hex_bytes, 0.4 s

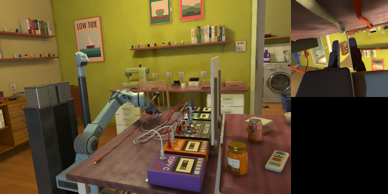R 57 357 1335, 56 58 59, -73 1 69, 18. Base. Camera 392, -1 19 98, 100 7 0

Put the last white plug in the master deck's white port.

8778088EC7EA8067F1FFF800800800
